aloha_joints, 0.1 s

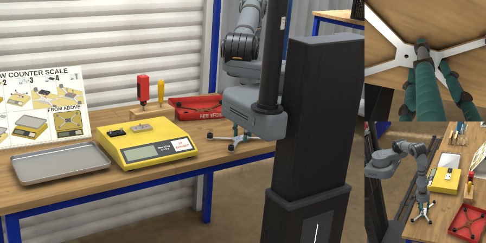R joints -34 79 62 117 -36 1 -74, 410 -130 20, -1 -1 -100, 90 -43 0, 52. Torso joints 868. Base. Camera -965 957 768, 80 -46 -37, -49 -87 3
[-0.601, 1.374, 1.087, 2.038, -0.620, 0.020, -1.292, 0.41, 0.868, 0.000, 0.000, 0.000]

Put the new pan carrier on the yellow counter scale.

[-0.571, 1.341, 1.050, 2.076, -0.617, 0.020, -1.291, 0.33, 0.868, 0.000, 0.000, 0.000]
